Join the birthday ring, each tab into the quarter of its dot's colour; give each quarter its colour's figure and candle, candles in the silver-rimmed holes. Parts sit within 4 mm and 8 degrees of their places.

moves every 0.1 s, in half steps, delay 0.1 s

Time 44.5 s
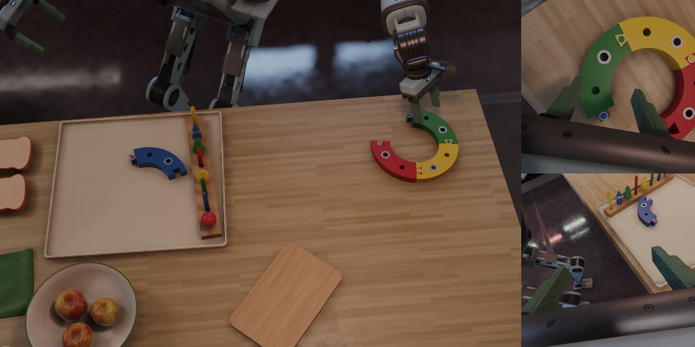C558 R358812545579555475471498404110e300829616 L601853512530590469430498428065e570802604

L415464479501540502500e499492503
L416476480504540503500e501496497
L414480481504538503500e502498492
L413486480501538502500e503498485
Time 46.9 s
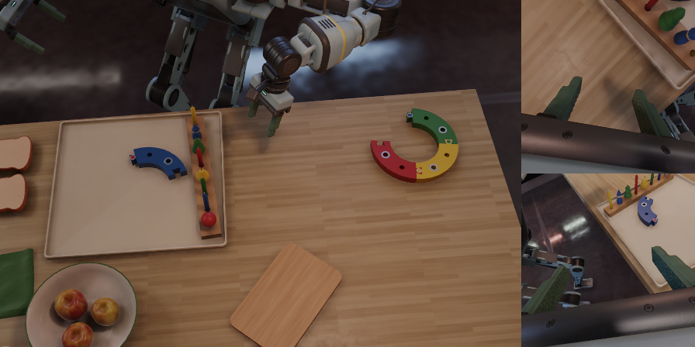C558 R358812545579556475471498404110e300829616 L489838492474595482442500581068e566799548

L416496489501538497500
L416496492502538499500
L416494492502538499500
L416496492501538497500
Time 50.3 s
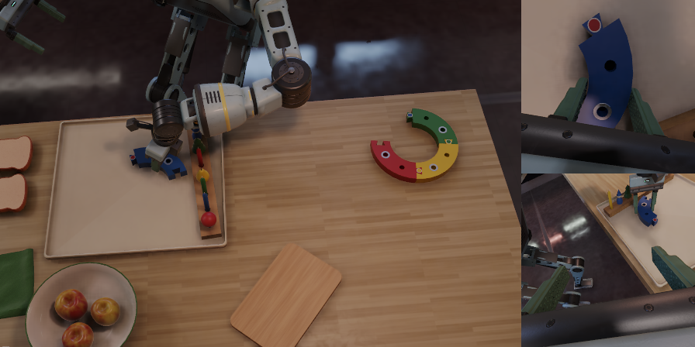C558 R358812545579555475471498404110e300829616 L425866484477597510540501592051e510810502

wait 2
L500498500500502500490
L500486500
L500470500500500500500
L502442499
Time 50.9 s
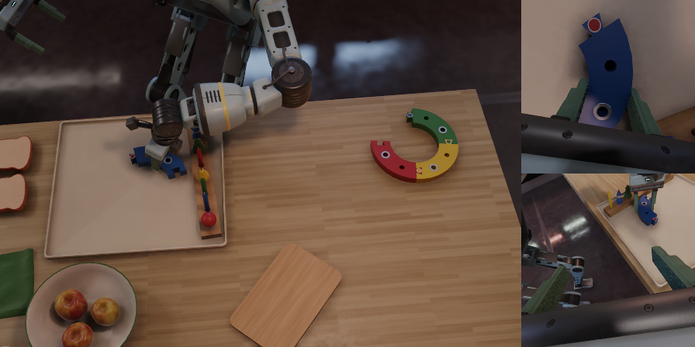C558 R358812544579555475471498404110e300830616 L425864484477597510541501591050e510810502

L504418500500498500500
L514402501500496500500
L526400506500494500500
L546406509500490500500
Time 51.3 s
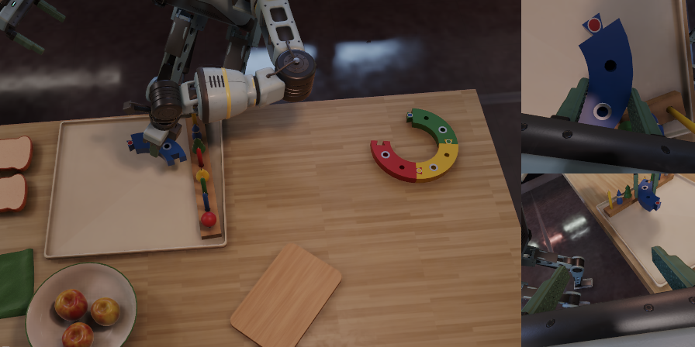C558 R358812545579555475471498404110e300829616 L427847485477597509539501592050e512803502

L564422512497486499500e557462521
L582450516497482499500e580474533
L597478517498480501500
L602500519498478501500
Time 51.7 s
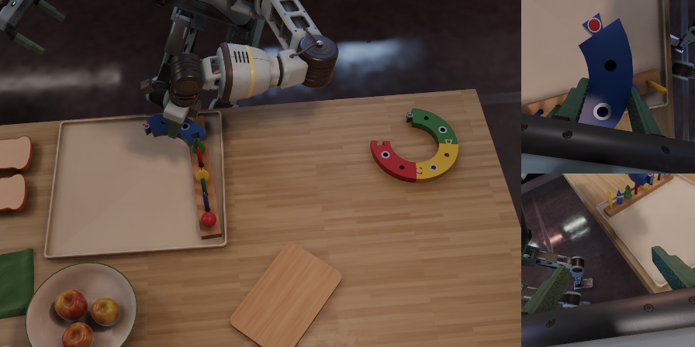C558 R358812545579555475471498404110e300829616 L442832488476597504528503596050e524796507

L605514520497476499500
L605518520497478499500
L605518520497478499500
L606518519497478499500
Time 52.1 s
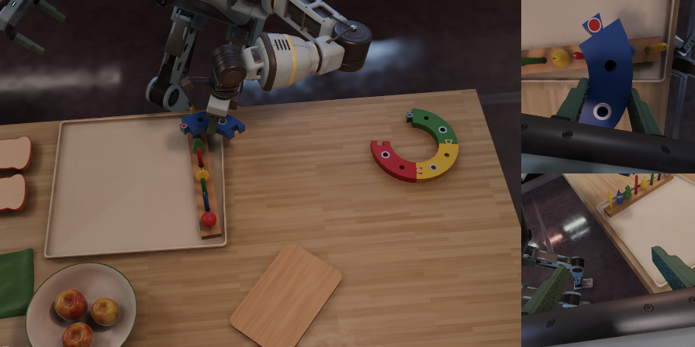C558 R358812545579555475471498404110e300829616 L465835492475597498512505599050e545798520

L605518520499476498500
L605518520499476498500
L606518519496478497500
L606516519496478497500e553504603
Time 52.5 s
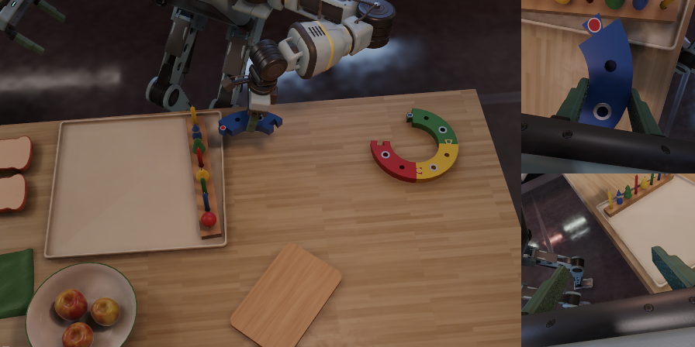C558 R358812545579555475471498404110e300829616 L488839496477597492494507600050e561799540

L606516521497478499500
L605518520497476499500
L606518519498476497500
L605518520498478497500e515504592
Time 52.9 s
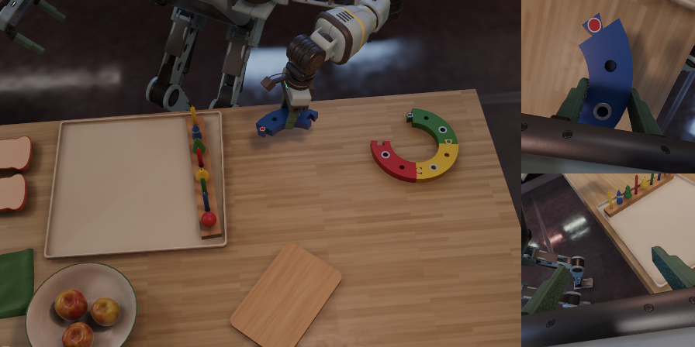C558 R358812545579555475471498404110e300830616 L511843500479597486477509597050e571799563

L605518520496478497500
L606516519496476497500
L607516521498476497500e499500576
L606518521499478498500e496506566
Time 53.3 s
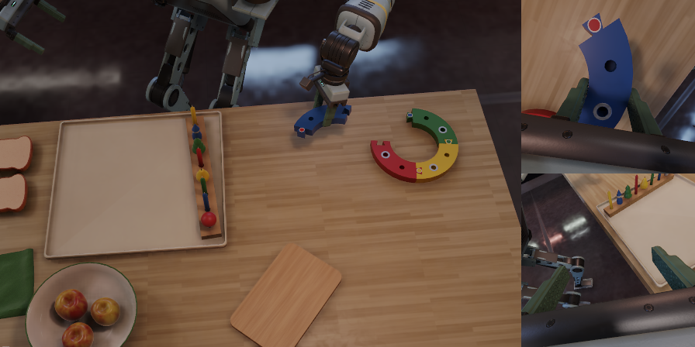C558 R358812545579555475471498404110e300830616 L534847505484597480461512591050e573799583

L605518520499478498500e494506560
L605518520498478497500e493504554
L605518520497476495500e492504548
L605520520496476497500e492504539
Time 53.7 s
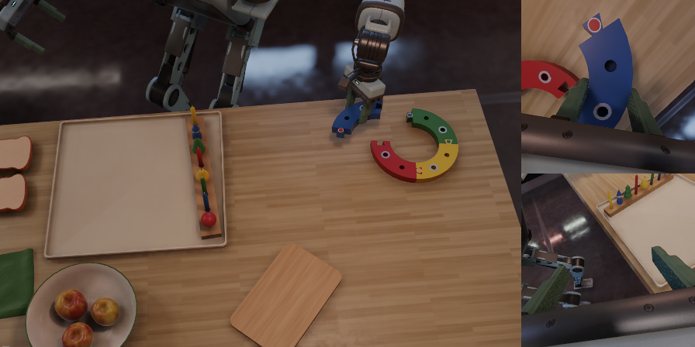C558 R358812545579555475471498404110e300829616 L557851509489597477446514583050e572800596

L600522520498478497500e493506529
L579526515498484497500
L555528508499488498500
L528528505
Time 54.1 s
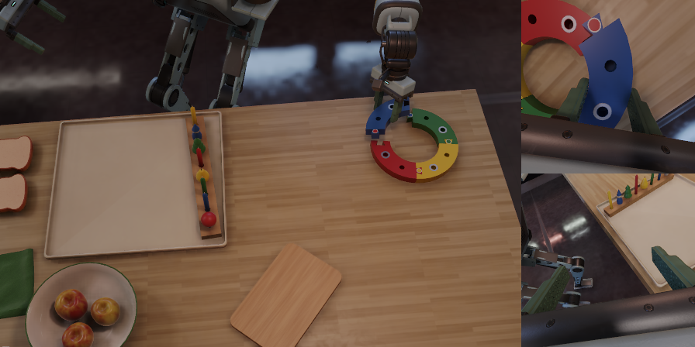C558 R358812545579555475471498404110e300830616 L576857513494596474435516574050e571802603

L508522502
L500514500
L500504500
hold
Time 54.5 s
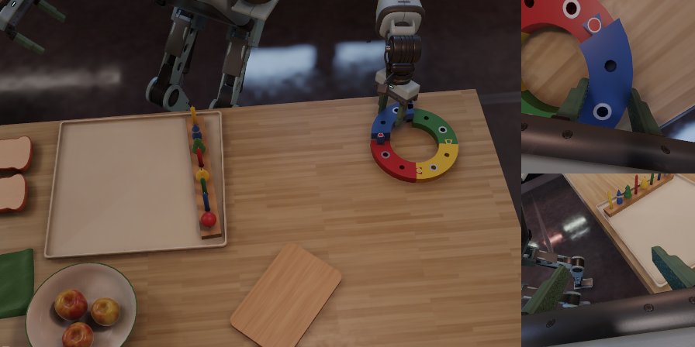C558 R358812545579555475471498404110e300830616 L578861513495596474434516573050e571802603

hold
L500500500
L502504499
L502508499
L500510500499500498500
L497506499
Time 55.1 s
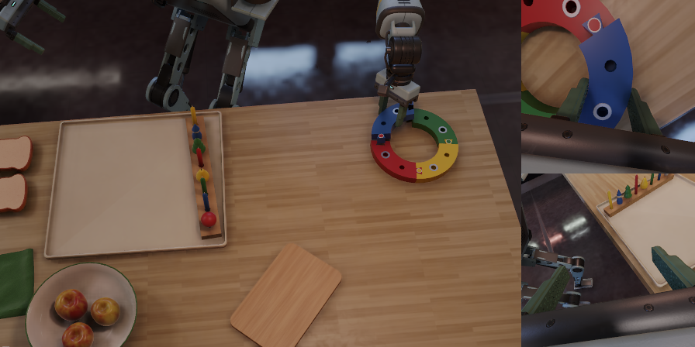C558 R358812545579555475471498404110e300830616 L579862513495596474434516573050e571802603

L496502500
L496502500
L500504500
L501504502
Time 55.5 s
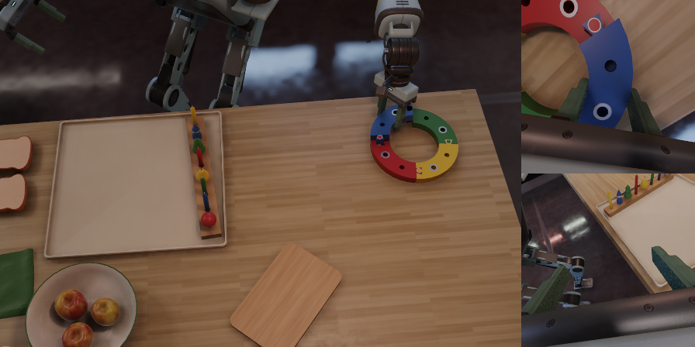C558 R358812545579555475471498404110e300830616 L578863513496596474434517573050e571802603

Le499508503
L500500500
L500502496
L500502496502500503500
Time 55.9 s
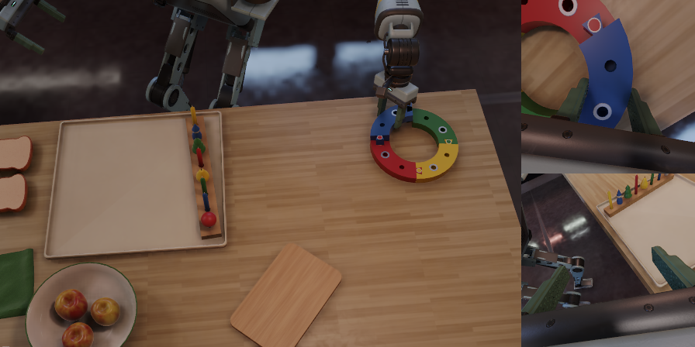C558 R358812545579555475471498404110e300830616 L578863513495596474434517573050e571803603

L501504497507498508500
L500504500508500510500
L501506502507500512500
L501506502507500512500
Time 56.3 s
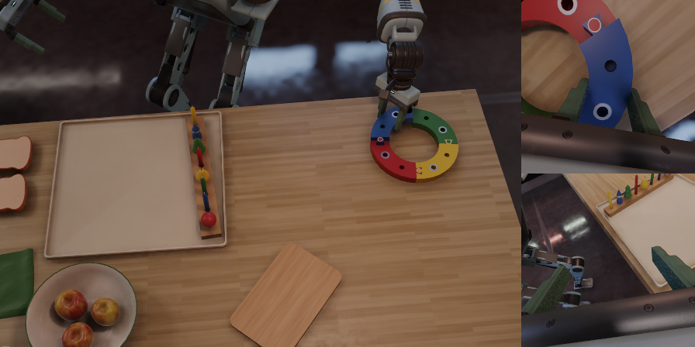C558 R358812545579555475471498404110e300830616 L578864513491597477433511573050e571803600

L502504499509500511500
L502504499508500510500
L500508500
L501510502
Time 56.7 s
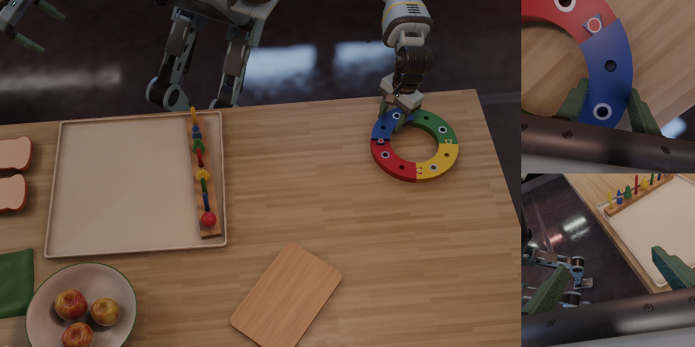C558 R358812545579555475471498404110e300830616 L578865513483597483432501574050e572803597

L500510500
L500508500
hold
hold
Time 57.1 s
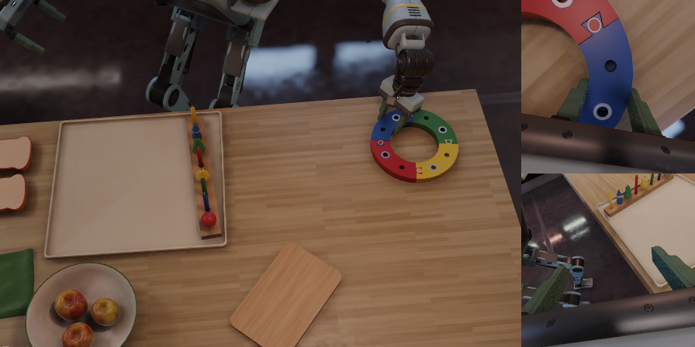C558 R358812545579555475471498404110e300830616 L578868513482597483432501574050e572804596

L500500500500500500514
hold
hold
hold
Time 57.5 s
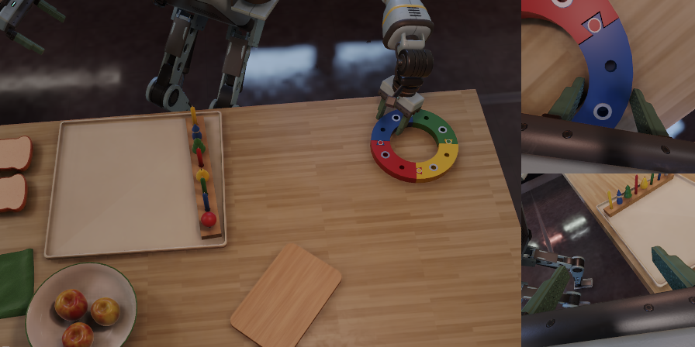C558 R358812545579555475471498404110e300830616 L578868513482597483432501574064e572804596

L500498500
L500486500e500504500
L496472497
L478460489500496500500
L454456480500490500500
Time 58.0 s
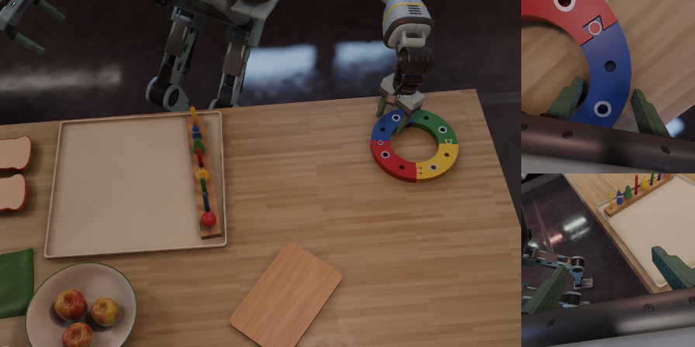C558 R358812545579555475471498404110e300829616 L578865513482597483432501574064e572804596

L430458468500484500500e503490485
L412462457498480501500e504494470
L403470453499480503500e505494463
L400474452499480503500e504492450
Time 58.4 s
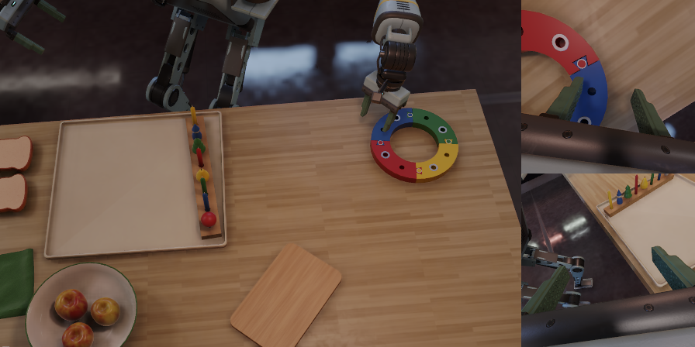C558 R358812545579555475471498404110e300829616 L564856506484597481425501566064e572801593

L400478452498478501500e503494443
L399480453498478501500e502494437
L397482459498478501500e499496432
L395480462499476503500e495498425
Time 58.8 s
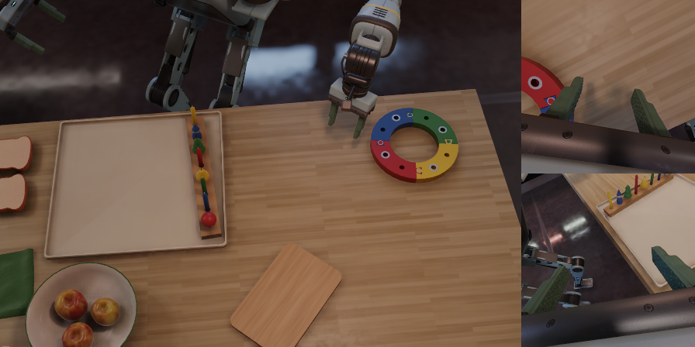C558 R358812545579556475471498404110e300830616 L543850496486596478416500554064e573800581

L392480471499476503500
L392480478498476501461
L390480488498476501500
L391480497498474501500
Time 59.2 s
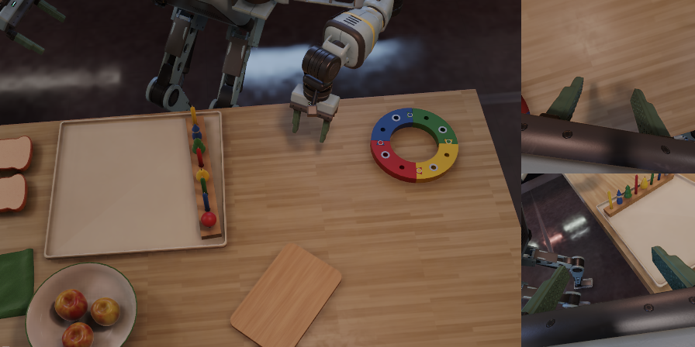C558 R358812545579556475471498404110e300830616 L519846489489596475408500538057e571799564

L391480506497474502500
L392480512497476502500
L394480522498476501500
L396480530500476500500
